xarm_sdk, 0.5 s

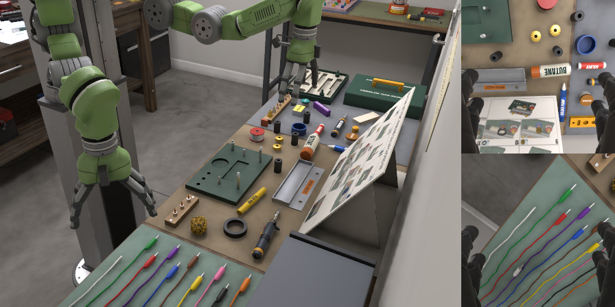R 388 -403 1014, 0 0 -100, 73 68 0, 126, tips 18 -74 147, 18 74 147, -18 74 147, -18 -74 147. L 540 186 1074, 0 0 -100, 4 100 0, 126, tips 18 74 147, 18 -74 147, -18 -74 147, -18 74 147. Base. Camera 877 -811 1551, -40 73 -56, 87 49 1
right.set_servo_cartesian([387.6, -403.1, 1013.8, -179.9, -0.2, 133.2])
right.set_gripper_position(850)
right.move_thumb(18.4, -73.8, 146.7)
right.move_index(18.4, 73.7, 146.7)
right.move_middle(-18.4, 73.7, 146.7)
right.move_ring(-18.4, -73.7, 146.7)
left.set_servo_cartesian([539.8, 186.4, 1074.4, 179.9, 0.1, 178.0])
left.set_gripper_position(850)
left.move_thumb(18.4, 74.0, 146.6)
left.move_index(18.4, -74.1, 146.5)
left.move_middle(-18.4, -74.1, 146.5)
left.move_ring(-18.4, 74.1, 146.5)
base.move(0.0, 0.0, 0.0)

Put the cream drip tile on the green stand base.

right.set_servo_cartesian([386.7, -403.2, 1014.1, -180.0, -0.2, 133.2])
right.move_middle(-18.4, 73.6, 146.7)
left.set_servo_cartesian([538.9, 186.1, 1074.9, 179.8, 0.2, 178.0])
base.move(76.7, 53.4, 0.0)
